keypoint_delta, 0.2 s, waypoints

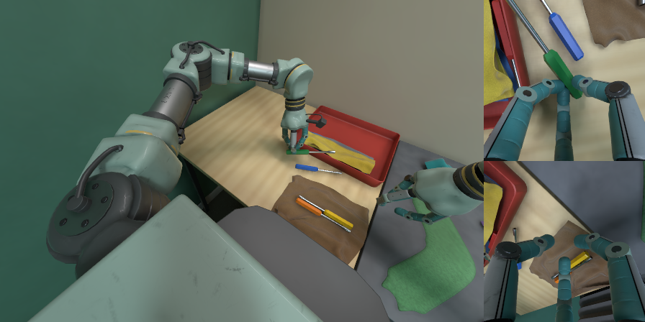R 381 382 179, -4 97 24, -50 19 -85, 31, tips 0 -24 147, 20 11 147, -20 12 147. L 191 428 414, 17 95 -26, -31 -20 -93, 7, tips 0 20 146, 5 -5 146, -6 -5 146. Base. Camera 481, 0 77 64, 100 0 0

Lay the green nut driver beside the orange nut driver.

R500500500502499504498501496t500500500i501500500m500500500 L500498501502501507497498494t500488495i485510490m515510489 B500500500
